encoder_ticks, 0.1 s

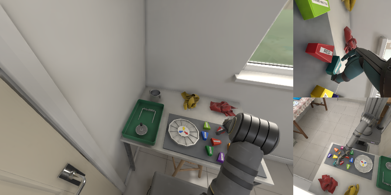R joints 12 41 -10 101 33 -12 -69, 561 -237 42, 4 -59 -81, 100 7 0, 35, tips 13 7 105, 13 72 105, 5 37 62. Torso joints 507. Base. Camera 19 182 704, 70 21 -69, 29 -96 0
2182,2514,1931,3202,2429,1910,1264,35,13,7,105,13,72,105,5,37,62,507,0,0,2048

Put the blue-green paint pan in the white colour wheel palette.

2194,2529,1946,3199,2416,1896,1273,28,13,10,105,13,67,105,4,37,62,507,0,0,2048
